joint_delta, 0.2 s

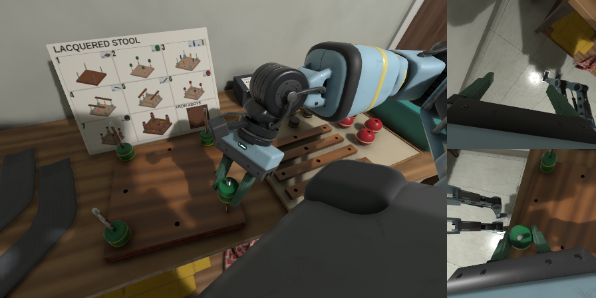R joints 119 72 -88 137 -74 65 -34, 352 -189 114, -4 50 -87, 100 10 1, 40. L joints -17 72 71 118 90 -115 12, 303 548 156, 0 0 -100, 0 -100 0, 110. Torso joints 359. Base. Head -39 47. Camera 193 -50 460, 53 -43 -73, -63 -78 0

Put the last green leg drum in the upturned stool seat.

R451498475497442464489490 L500500499500500501500500 B500500500 E500500
